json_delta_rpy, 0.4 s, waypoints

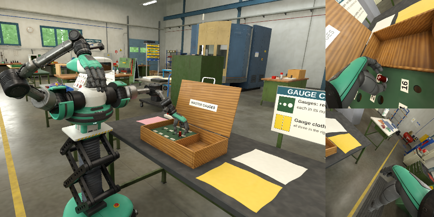R 470 -210 441, 0 0 -100, 100 0 0, 96, tips 15 -12 123, 21 106 124, 4 106 125, -13 107 122, -28 104 102. L 502 365 89, 2 -1 -100, -86 -52 -1, 36, tips 15 -21 124, 24 -72 125, 7 -72 125, -10 -40 66, -21 -39 59. Base. Camera 1242 -667 573, -64 73 -25, 75 66 3

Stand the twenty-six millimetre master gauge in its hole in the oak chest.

{"left": {"position": {"x": -11.3, "y": 6.1, "z": 40.5}, "rotation": {"roll": 0.0, "pitch": 0.0, "yaw": -1.0}, "thumb": {"thumb_x": -0.1, "thumb_y": -0.1, "thumb_z": 0.0}, "index": {"index_x": 0.0, "index_y": 0.3, "index_z": -0.1}, "middle": {"middle_x": 0.0, "middle_y": 0.8, "middle_z": 0.0}, "ring": {"ring_x": 0.0, "ring_y": 0.0, "ring_z": 0.1}, "little": {"little_x": 0.4, "little_y": 0.1, "little_z": -0.4}}, "base": {"forward": -0.1, "left": 0.0, "turn_left": 0.0}}
